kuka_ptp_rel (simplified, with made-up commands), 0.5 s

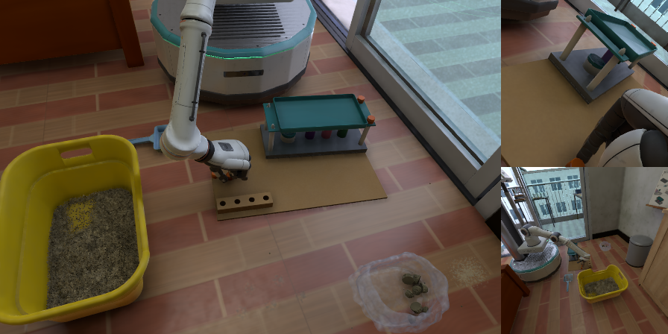R joints 18 96 36 -122 -91 64, 632 -79 29, -2 4 -100, -34 94 4, 7, tips 21 46 177, 22 87 178, 10 62 97, -14 57 86, -30 57 78. Torso joints 24. Base. Camera 1289 -137 895, -61 11 -78, 14 99 4

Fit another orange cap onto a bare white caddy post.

PTP_REL {A1 -1.04, A2 -12.01, A3 15.51, A4 -2.00, A5 2.85, A6 -4.48}
GRIP(0.0)
SET_middle({middle_x -0.9, middle_y 1.0, middle_z -0.1})
